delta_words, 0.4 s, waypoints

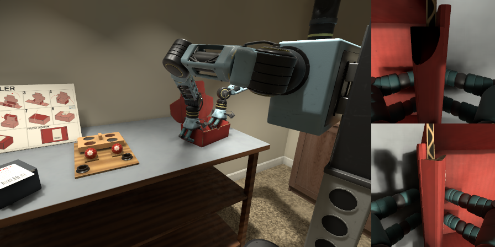R 183 376 1024, -13 98 -12, -71 -18 -68, 27, tips 18 -23 116, 19 20 116, -19 20 115, -19 -21 116. L 37 383 888, -1 100 0, -72 0 -70, 7, tips 19 10 107, 19 -12 106, -19 -13 106, -19 9 105. Base. Camera 385, 1 30 95, 100 -2 0

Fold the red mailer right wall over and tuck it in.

R down 2 away 1 tipaway 0 close 12t500504491i500495490m500494490r500507489 L down 5 tipaway 0 close 2t500500500i500501500m500502499r500498499 B500500500
